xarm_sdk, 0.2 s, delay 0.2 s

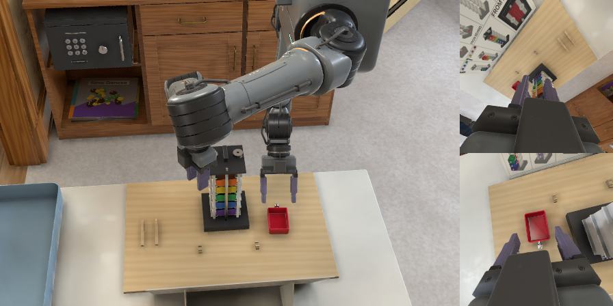R 86 90 79, 5 64 -77, 100 -8 0, 74. L 318 195 299, 0 0 -100, 55 -83 0, 32. Base. Camera 352 1223 1449, -8 -69 -72, -100 9 1
right.set_servo_cartesian([85.6, 89.9, 79.4, -179.7, -40.1, 85.5])
right.set_gripper_position(670)
left.set_servo_cartesian([318.4, 194.7, 299.5, 180.0, -0.2, 33.5])
left.set_gripper_position(289)
base.move(0.0, 0.0, 0.0)

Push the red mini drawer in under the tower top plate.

right.set_servo_cartesian([86.2, 89.9, 55.4, -180.3, -39.9, 85.4])
base.move(0.0, 0.1, 0.0)
